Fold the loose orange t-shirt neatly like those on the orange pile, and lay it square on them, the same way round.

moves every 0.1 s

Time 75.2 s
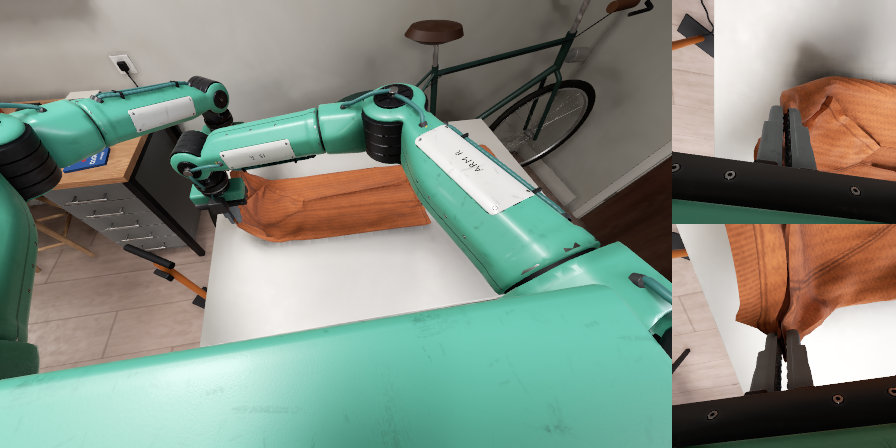C556 R440635343502600500599498515006e529562339 L433635396501600500599499515004e392557313 E491556

R522482502 L522482502500500501500
R524481503499500501500 L523481503
R525480503 L524480503
R525480502 L525479503
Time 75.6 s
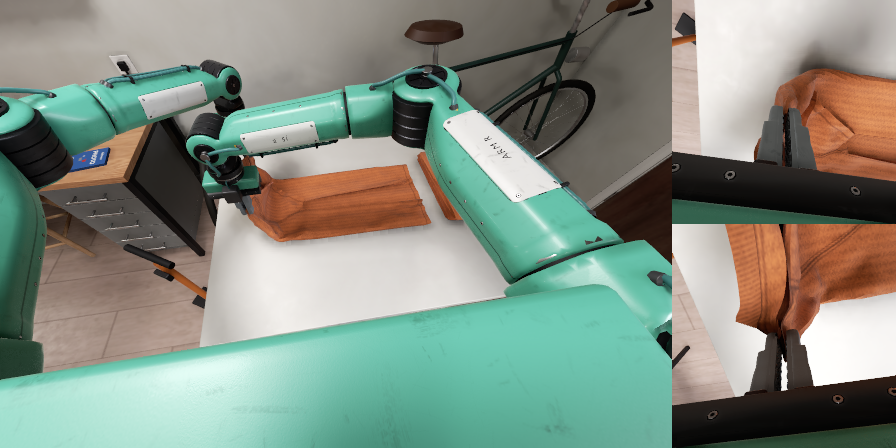C556 R450627345500600500599500515006e540557342 L442627398500600500599500515004e397554316 E491556

R525479502 L526478503
R526478502 L526477503e521490510
R527477503 L527477503e522489509
R527477503 L527477503
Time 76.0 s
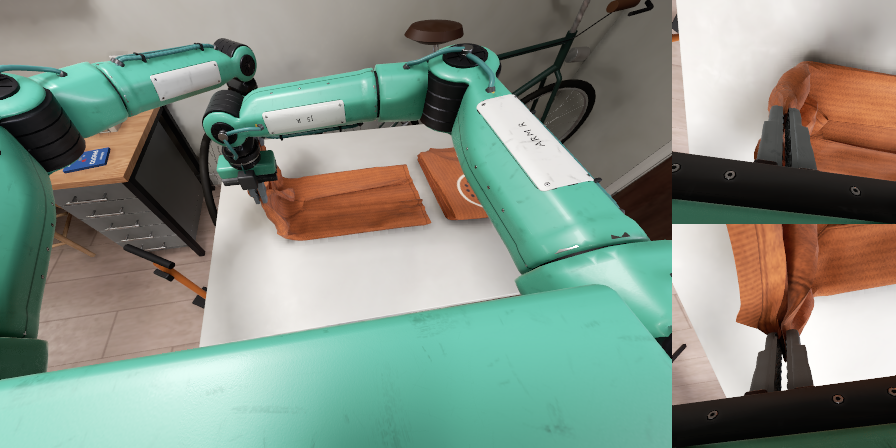C556 R461618347500600500599500515006e552551345 L454617399500600500599500515004e404549319 E491556

R527478503 L528478503
R528479503 L528479504
R528479502 L528479504
R529478503 L529477503
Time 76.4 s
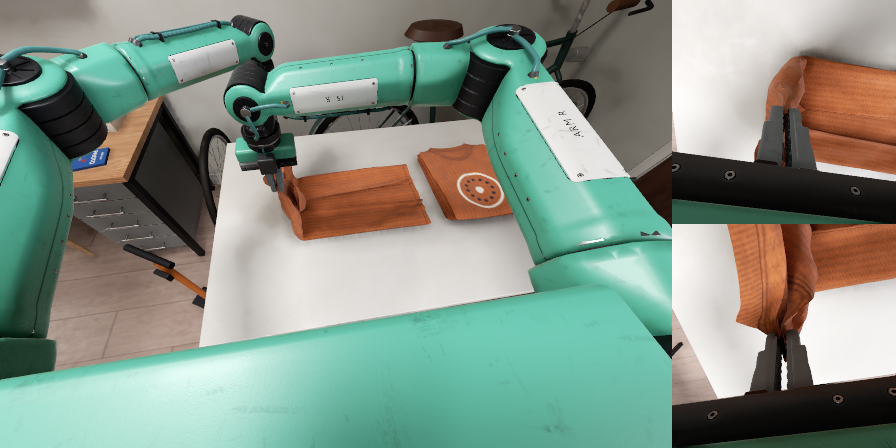C556 R472608348500600500599500515006e564546345 L466608401500600500599500515004e413546322 E491556

R528478503 L528477503e529492508
R527479502 L528478503e530490506
R527480503 L527480503
R527483503 L526484503
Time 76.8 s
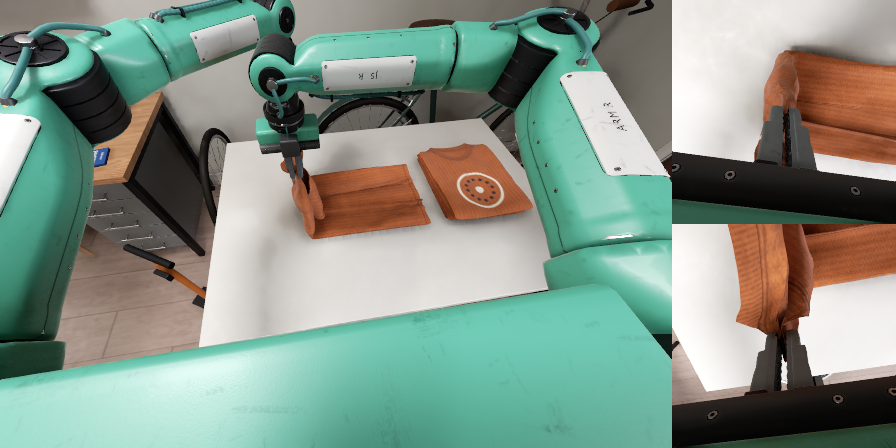C556 R484600350500600500599500515006e576541344 L477600403500600500599500515004e423541324 E491556

R526488502 L525489503
R525493502 L525492503
R524496503 L524496503
R523499503 L523499502
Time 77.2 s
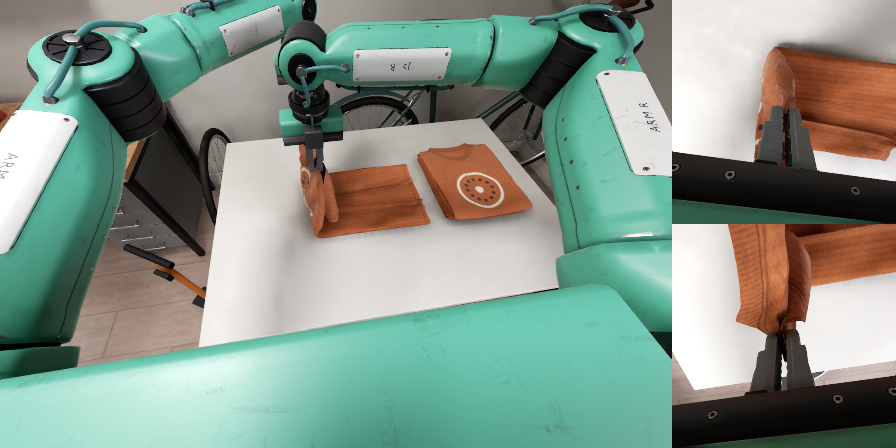C556 R495597352500600500599500515006e586540342 L488597405500600500599500515004e434541326 E491556

R521501502 L521501502
R520502501 L520502502
R518502501 L518502501
R516503501 L516502501
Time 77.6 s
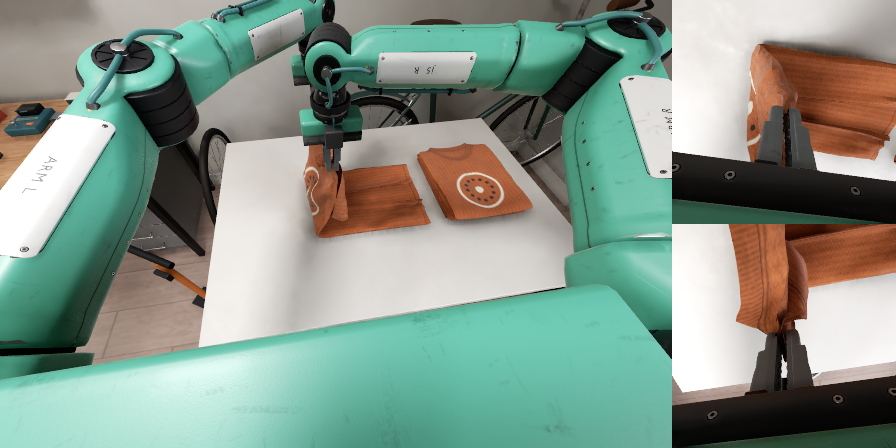C556 R504599353500600500599500515006e595541340 L497598406500600500599500515004e445544326 E491556

R511503500 L511502500
R505501499 L504501499
R500499499
hold
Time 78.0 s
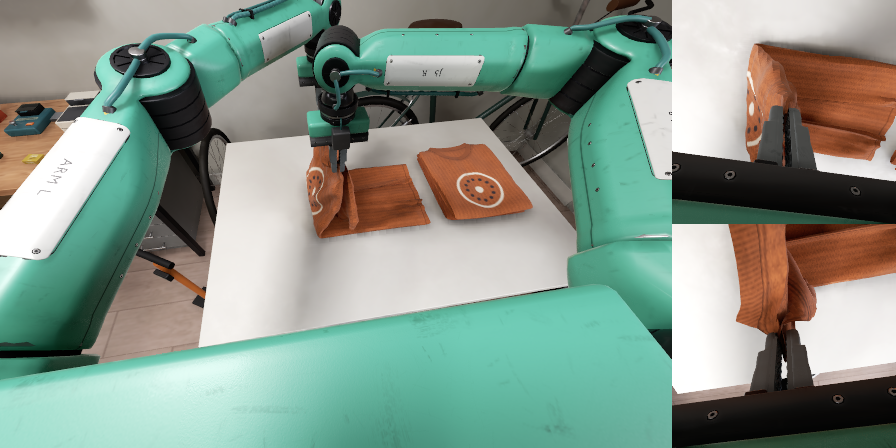C556 R506599354500600500599500515006e598542340 L499599406500600500599500515004e449545326 E491556

hold
hold
hold
R498499498 L498499497
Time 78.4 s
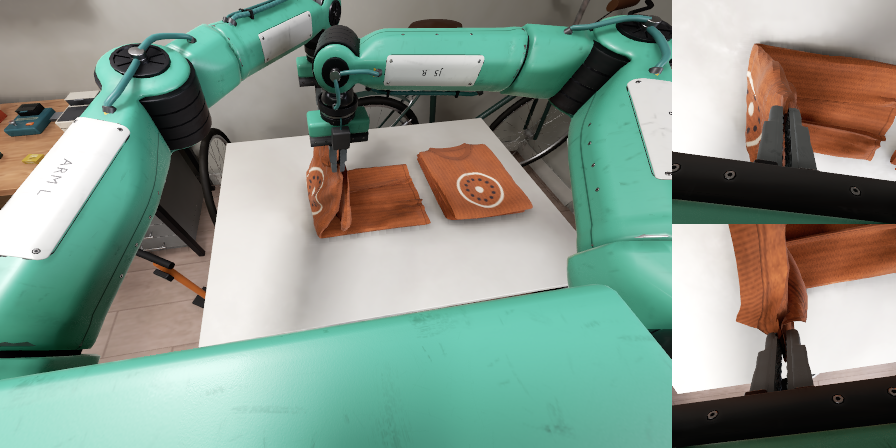C556 R506599354500600500599500515006e598542340 L499599406500600500599500515004e449545326 E491556

hold
hold
L499499498
hold
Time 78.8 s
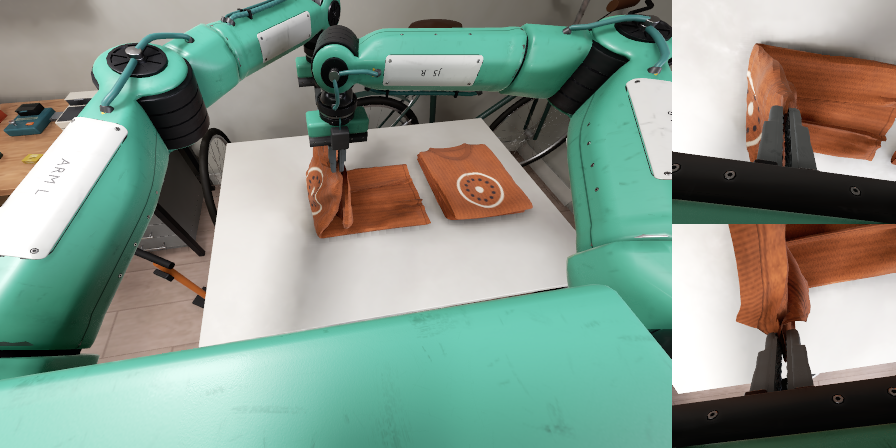C556 R506599354500600500599500515006e597542340 L499599406500600500599500515004e448545326 E491556

hold
hold
hold
hold
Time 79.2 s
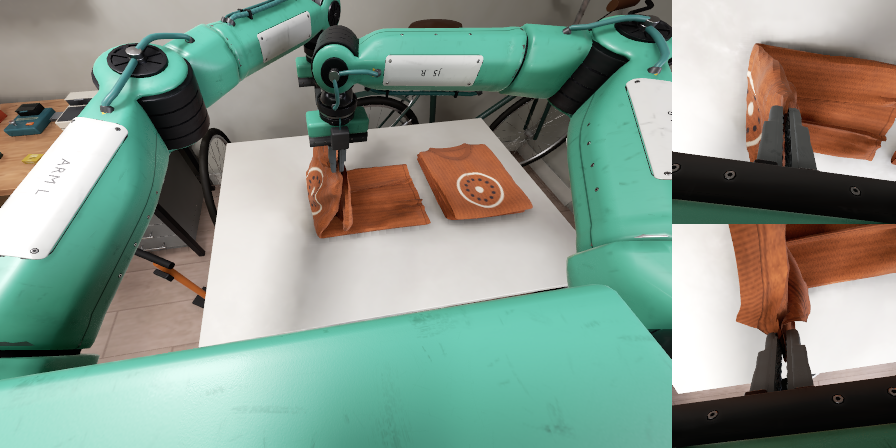C556 R506599354500600500599500515006e597542340 L499599406500600500599500515004e448545326 E491556

hold
hold
hold
hold
hold
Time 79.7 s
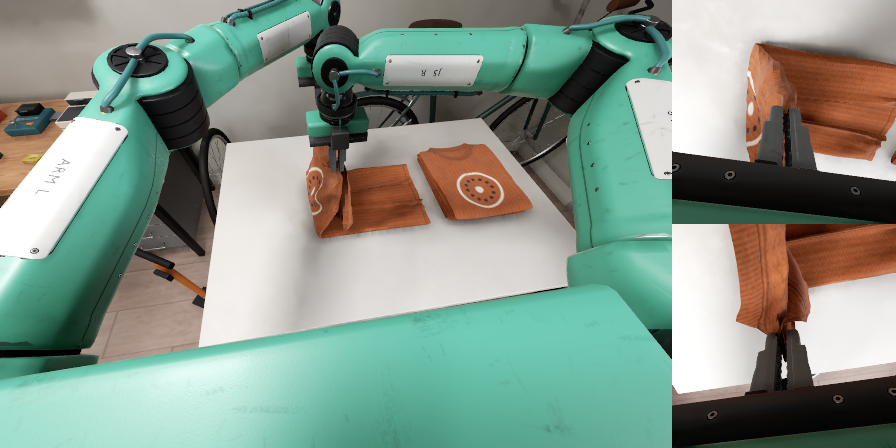C556 R506599354500600500599500515006e597542340 L499599406500600500599500515004e448545326 E491556

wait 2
L498499498
R498499498
R497499498 L497499497 B500498500
R497499498 L496499497e503499501 B500497500
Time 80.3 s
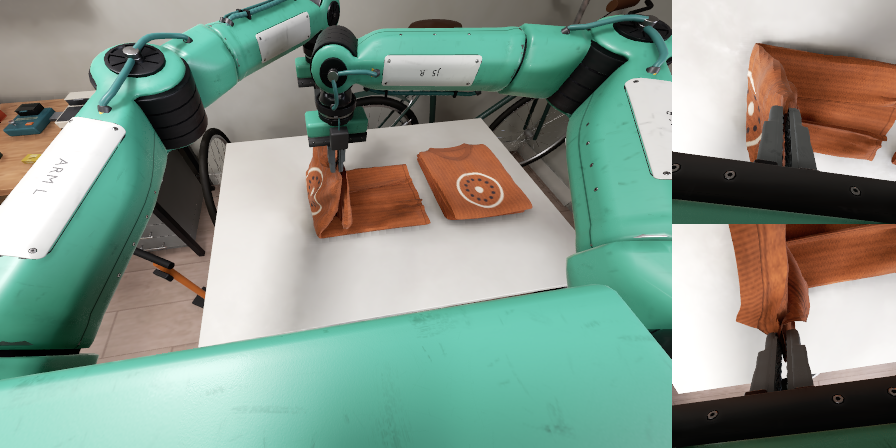C556 R505599353501600500599500515006e597542340 L498599406500600500599500515004e447545326 E491556

R497499497 L496499497 B501496500
R496499497 L496498497 B501496500
R494499497 L494498497 B501495500
R493499497 L493499497 B501494500
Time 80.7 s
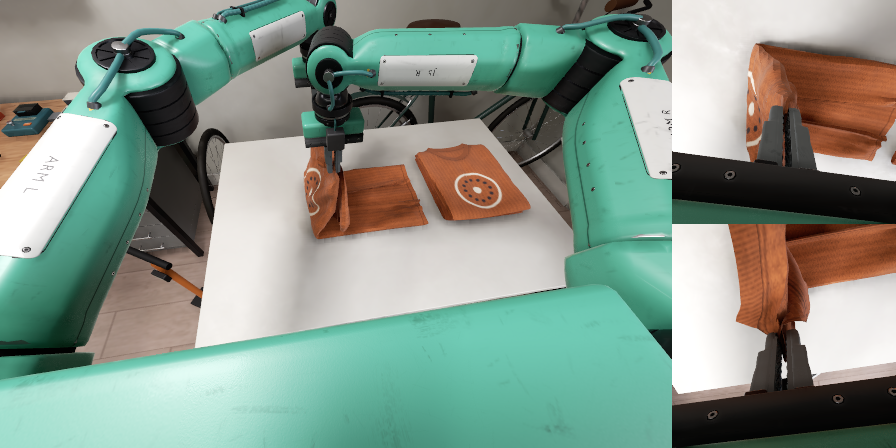C556 R503599353500600500599500515006e595542340 L496599405500600500599500515004e445543326 E491556

R493498496 L492499496 B501494500
R493499496 L492499495 B501493500
R492499496 L491498495 B501492500
R491499496 L491498495 B501491500
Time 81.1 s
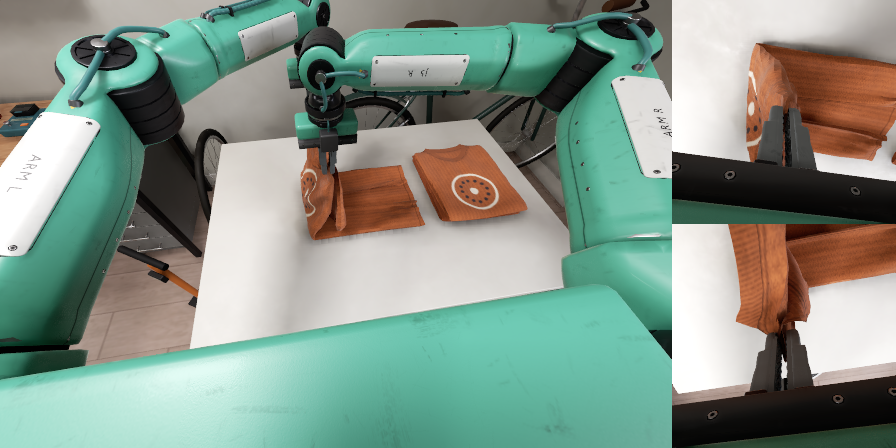C556 R500599352500600500599500515006e592542341 L493599404500600500599500515004e440543326 E491556

R491499496 L491499496 B502490500
R490499495 L490499495 B502490500
R489499495 L489499495 B502489500
R488499495 L488499495 B502489500
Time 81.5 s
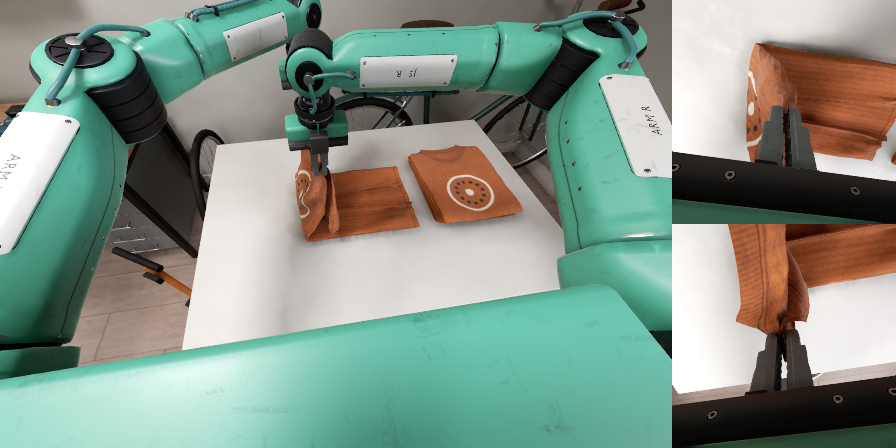C556 R496599350500600500599500515006e588541342 L489599403500600500599500515004e434542326 E491556

R488499495 L488499495 B502488500
R488499495 L488499495e491499499 B502487500
R488499494 L488499494e491497499 B502487500
R488499494 L487499494 B502487500
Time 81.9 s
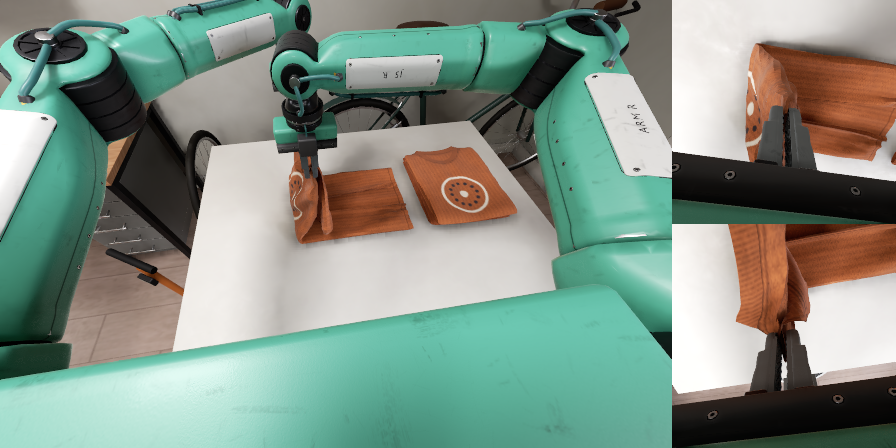C556 R491599349500600500599500515006e583541343 L483599401500600500599500515004e428541325 E491556

R486499494 L486499494 B502486500
R485499494 L485498494 B502485500
R486499494 L486499494 B503485500
R486499494 L485499493 B503484500
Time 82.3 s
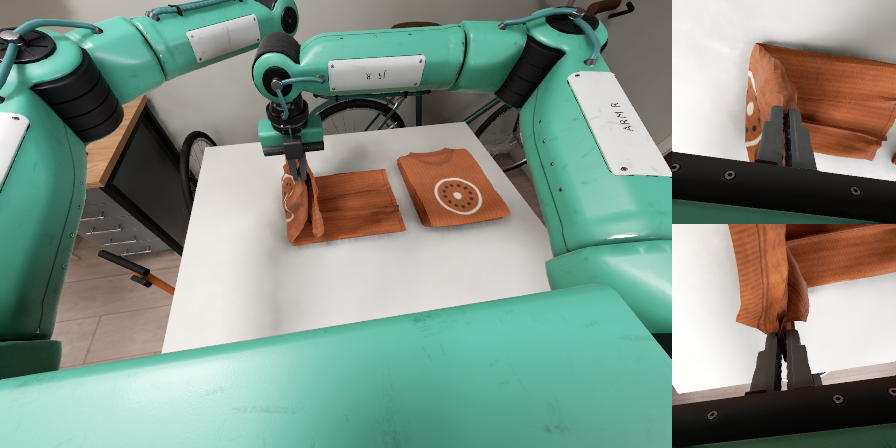C556 R484599347500600500599500515006e577541344 L477599399500600500599500515004e421540323 E491556

R485499494 L485499494 B503484500
R484499494 L485499494 B502484500
R485499493 L485498493 B502484500
R485499493 L484498492 B503483500
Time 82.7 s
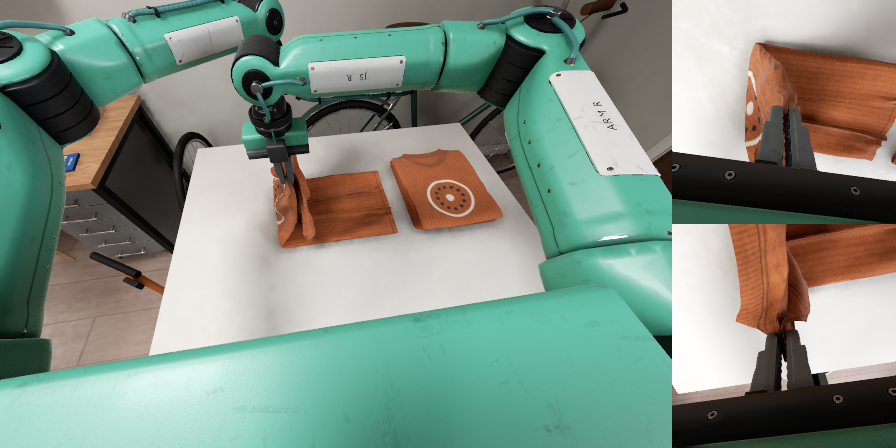C556 R478599344501600500599500515006e570541344 L470599397500600500599500515004e413540321 E491556

R484499493 L484499493e489499497 B503483500
R485500494 L484500494e489498496 B503483500
R484500494 L484499494e489499496 B503483500
R484499493 L484499493 B503483500
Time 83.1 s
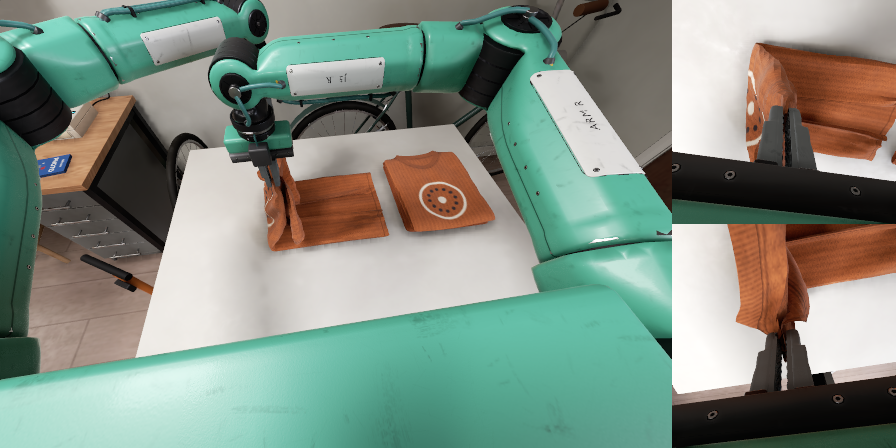C556 R470599342500600500599500515006e563541344 L463599395500600500599500515004e407539319 E491556

R484499493 L485499493 B502483500
R485499494 L484499493 B503483500
R485498493 L484498493 B503483500
R485499494 L485499494 B503483500
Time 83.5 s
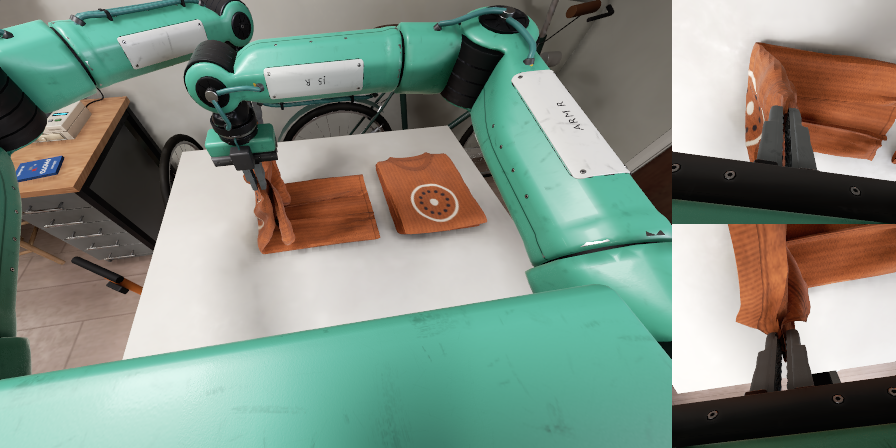C556 R463599340500600500599500515006e556541344 L456599392500600500599500515004e400539316 E491556

R484499494 L485499494 B502483500
R485499493 L486499493 B503483500
R486499494 L485499493e491499495 B503483500
R486499494 L485499494 B503484500
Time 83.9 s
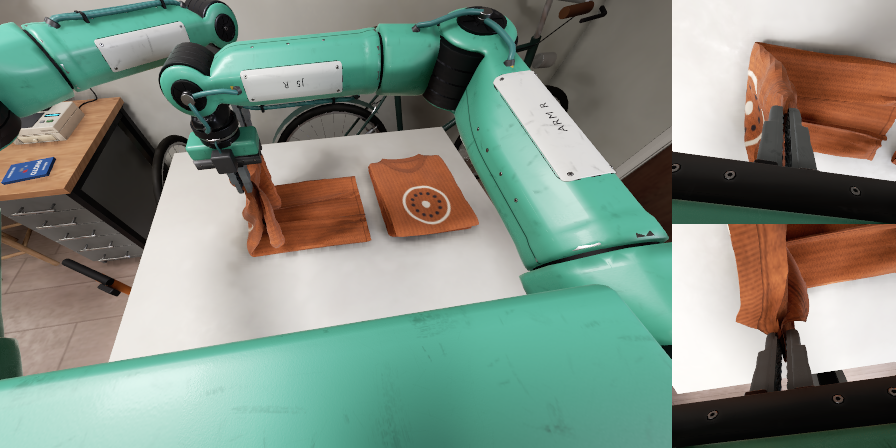C556 R457599338501600499599500515006e549541343 L449599390500600500599500515004e395538313 E491556

R486499494 L486499495 B502485500
R486499494 L486498494 B502484500
R486499494 L486498493 B502484501
R487499494 L488498494 B503485501
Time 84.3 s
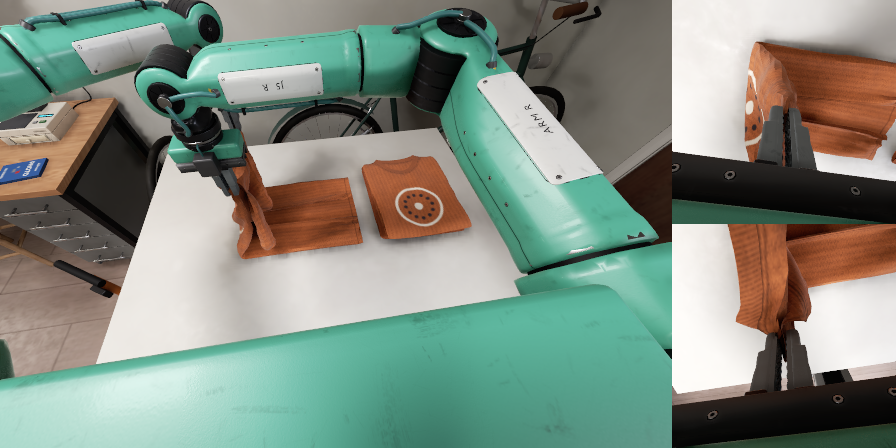C556 R450599335501600499599500515006e543541342 L443599388500600500599500515004e389538310 E491556

R487499495 L488499495 B503486500
R488499495 L487500495 B502486499
R489499495 L488500494 B502486500
R490499494 L490498494e495500497 B502487500
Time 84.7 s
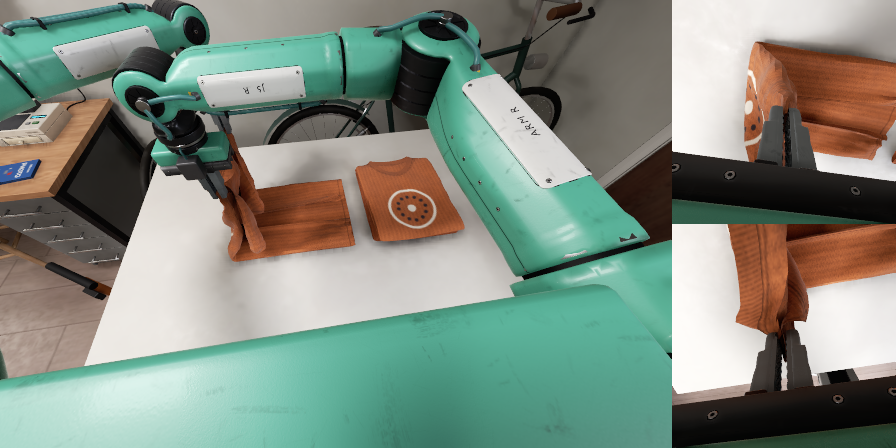C556 R444599334501600499599500515006e537541340 L437599386500600500599500515004e385539307 E491556

R490499495 L490498495e496498497 B502488500
R490499496 L490499495 B502488500
R490499495 L490499495 B502489500
R491499496 L492499496 B502490500
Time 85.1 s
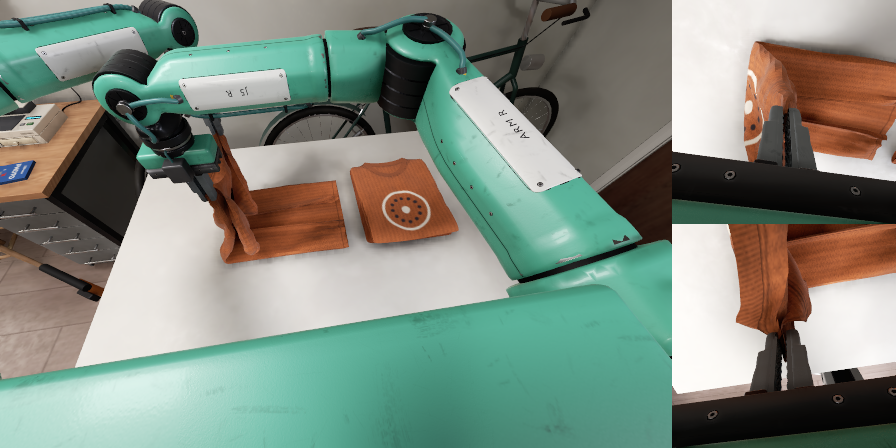C556 R440599332501600499599500515006e532541339 L432599385500600500599500515004e382538304 E491556

R492499496 L492498496 B502490500
R493499496 L492498496 B501490500
R494499496 L494499497 B501491500
R494498496 L495499496 B501492500
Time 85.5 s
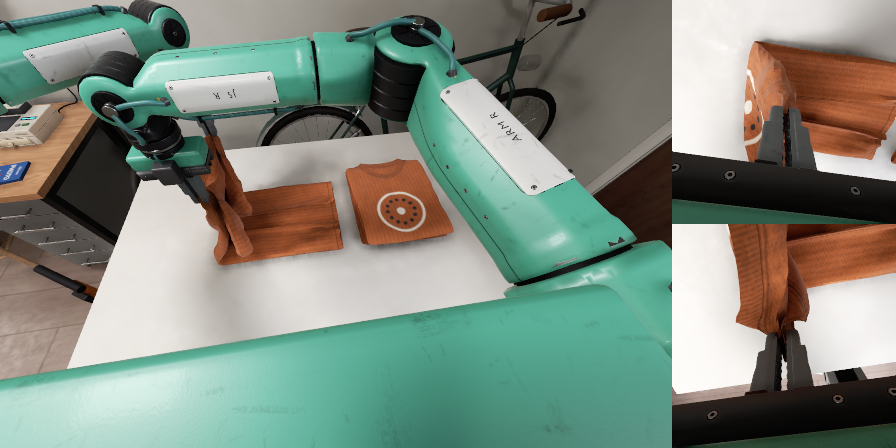C556 R436599331501600499599500515006e529541337 L429599384500600500599500515004e380538303 E491556

R494499497 L494499497 B501493500
R495499497 L494499497 B501494500
R496499497 L496499497 B501495500
R497499498 L498498498 B501496500
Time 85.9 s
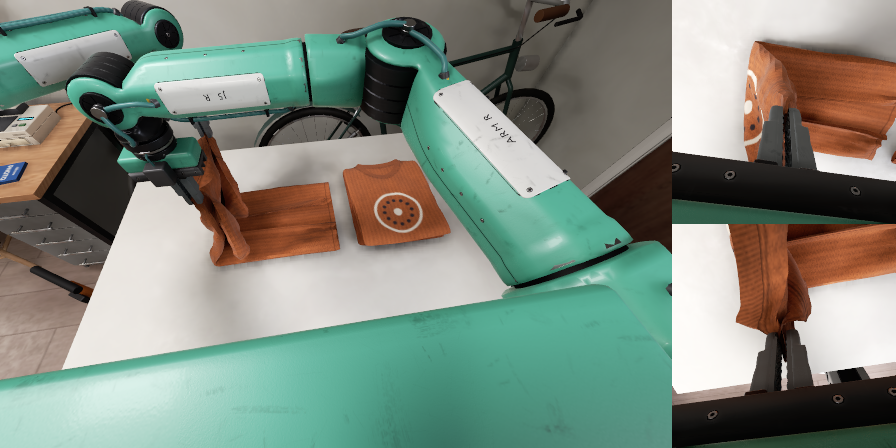C556 R433599330501600499599500515006e526542336 L426599383500600500599500515004e378539301 E491556

R498499498501500501500 L498498498 B501496500
R499499498 L498498498 B501497500
R500499498 L499499498 B500498500
R500499498
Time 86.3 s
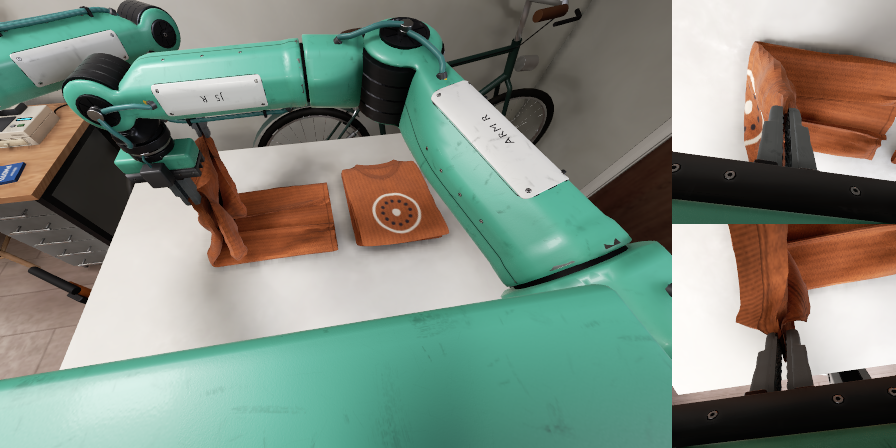C556 R432599330500600500599500515006e526541336 L425599382500600500599500515004e378539301 E491556

hold
hold
hold
hold
